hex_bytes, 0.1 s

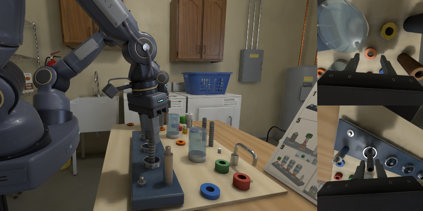R -20 159 422, 12 99 10, -65 0 76, 27. L 15 230 818, 0 100 0, 11 0 99, 57. Base. Camera 280, 0 17 99, 100 0 0

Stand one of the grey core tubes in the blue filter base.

800800800800800800A8B8008008008008008007B9800800800
